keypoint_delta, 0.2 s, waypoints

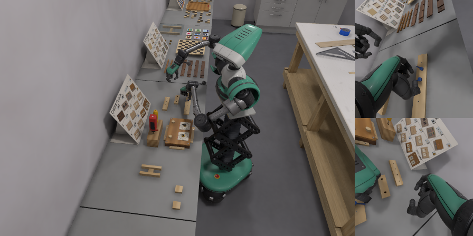R -32 1160 1676, -1 100 1, -81 0 -58, 16, tips 17 25 107, 17 69 108, 6 43 74, -10 41 66, -22 39 60. L 86 1250 1581, 0 100 -1, 39 -1 -92, 11, tips 17 -28 106, 17 -65 108, 6 -44 74, -10 -40 66, -21 -39 60. Base. Camera 2155, 0 68 73, 100 -1 0

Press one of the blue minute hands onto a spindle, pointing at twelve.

R500500500497500498504500503t500500500i500500500m500501499r500500499l500500500 L502509495495502509495499509t500500500i500500500m500500500r500500500l500500500 B500500500
